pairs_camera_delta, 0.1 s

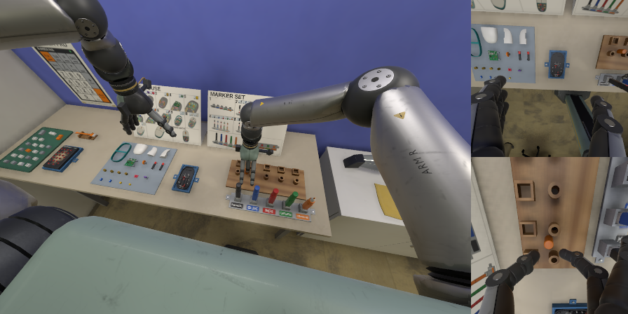R 58 36 739, 0 59 81, -11 80 -59, 29, tips 0 -24 145, 23 102 129, 0 23 146, -23 103 129. L -286 -93 535, 0 58 81, 98 17 -12, 126, tips 0 76 145, 23 -74 147, 0 -74 147, -23 -74 147. Base. Camera 710, 0 -58 -81

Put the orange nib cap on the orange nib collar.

R: position x=-1 y=+1 z=+3 rotation rx=+0.5 ry=-0.5 rz=-0.7 grip=+1 thumb thumb_x=+0 thumb_y=+0 thumb_z=+0 index index_x=+0 index_y=-1 index_z=+0 middle middle_x=+0 middle_y=+0 middle_z=+0 ring ring_x=+0 ring_y=+0 ring_z=+0 | L: position x=+0 y=+1 z=+0 rotation rx=-0.1 ry=+0.0 rz=+0.0 | base forward=+0 left=+0 turn_left=+0.0
